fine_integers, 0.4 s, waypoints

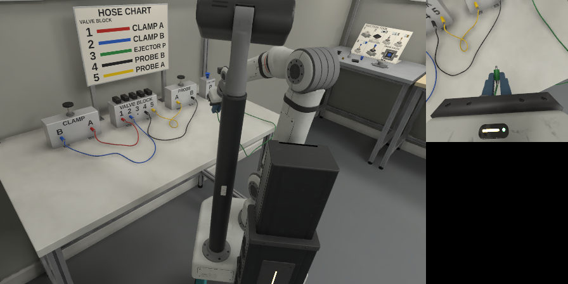R 426 203 1000, 47 24 -85, 47 -88 1, 12. Base. Camera -629 168 1513, 84 3 -54, 8 -99 7
42627,20333,100024,-28232,-7127,-8047,1163,0,0,0

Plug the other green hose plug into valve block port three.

39244,36085,97811,-26787,-9840,-7523,16,2,6,0
